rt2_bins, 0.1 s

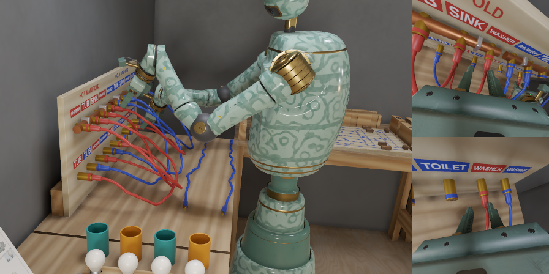R 603 -243 935, 52 -39 -76, 0 -89 45, 32. L 594 75 1107, 55 -17 -81, 4 -97 23, 32. Base. Camera 193 1431 1460, 8 -94 -32, -99 -10 6

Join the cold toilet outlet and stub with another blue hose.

0 124 134 136 133 126 122 180 117 144 126 132 120 144 180 128 128 128
